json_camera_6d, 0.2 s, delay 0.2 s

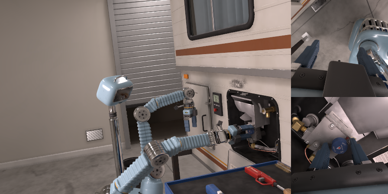R 553 183 1538, 96 -14 26, 2 -84 -55, 50. L 291 193 1837, 11 98 14, -55 18 -82, 94. Camera 1320, -11 -98 -14
{"right": {"position": [0.553, 0.183, 1.538], "rotation": [-0.293, -0.526, 0.798, 0.021, -0.838, -0.545], "gripper": 0.050}, "left": {"position": [0.291, 0.193, 1.837], "rotation": [0.830, -0.014, -0.558, -0.547, 0.180, -0.818], "gripper": 0.094}}

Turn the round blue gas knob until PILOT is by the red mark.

{"right": {"position": [0.553, 0.183, 1.538], "rotation": [-0.292, -0.527, 0.798, 0.019, -0.838, -0.546], "gripper": 0.013}, "left": {"position": [0.291, 0.193, 1.837], "rotation": [0.830, -0.015, -0.558, -0.547, 0.181, -0.818], "gripper": 0.094}}
